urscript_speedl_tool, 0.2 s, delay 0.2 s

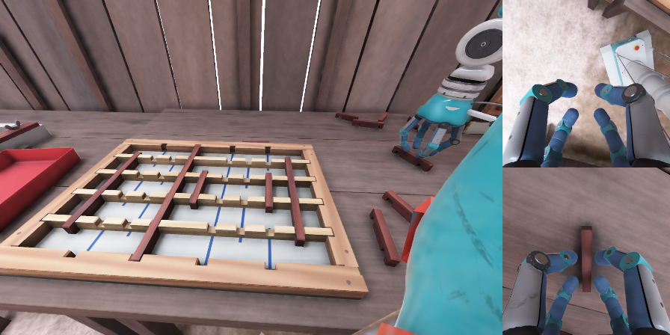R 408 239 383, 0 100 1, -89 -1 45, 31, tips 0 -23 123, 22 0 123, 0 22 123, -22 0 123. L -435 51 -65, 1 100 -1, 39 0 92, 31, tips 0 22 123, 22 0 123, 0 -22 123, -22 0 123. Base. Head -43 38. Camera 278, 0 61 79, 100 0 0

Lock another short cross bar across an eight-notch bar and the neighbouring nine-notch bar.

speedl(in_tool([-0.001, 0.003, 0.012, 0.00, 0.00, 0.00]), a=5) # right
rq_move(215) # right
set_thumb([0.000, 0.011, 0.000]) # right
set_index([-0.009, 0.000, 0.000]) # right
set_middle([0.000, -0.008, 0.000]) # right
set_ring([0.009, 0.000, 0.000]) # right
speedl(in_tool([0.000, 0.000, 0.000, 0.00, 0.00, 0.00]), a=5) # left
rq_move(192) # left
set_thumb([0.000, 0.000, 0.000]) # left
set_index([0.000, 0.000, 0.000]) # left
set_middle([0.000, 0.000, 0.000]) # left
set_ring([0.000, 0.000, 0.000]) # left
set_base([0.000, 0.000, 0.00])
set_head([0.00, 0.00])
